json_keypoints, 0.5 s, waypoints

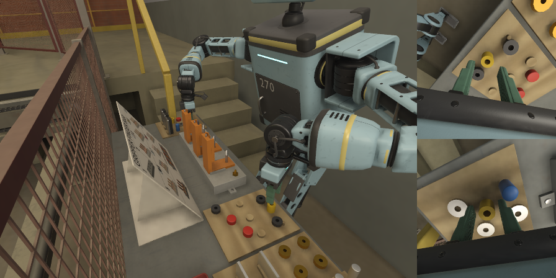R 357 -331 20, 0 1 -100, 17 99 1, 39. L 322 314 66, -1 1 -100, 86 50 0, 39. Base. Camera 660 674 546, -32 -79 -52, -92 39 -4
{"right": {"points": [357.2, -331.8, 139.9, 352.0, -360.2, 19.7, 362.0, -302.1, 20.0]}, "left": {"points": [322.4, 313.7, 186.4, 347.3, 329.3, 66.4, 296.3, 299.7, 66.4]}, "base": [0.0, 0.0, 0.000]}

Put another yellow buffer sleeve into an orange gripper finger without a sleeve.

{"right": {"points": [357.1, -332.0, 140.0, 355.1, -341.2, 20.0, 358.6, -321.5, 20.1]}, "left": {"points": [322.4, 313.6, 186.3, 347.3, 329.2, 66.2, 296.3, 299.6, 66.3]}, "base": [-0.2, 0.1, 0.000]}
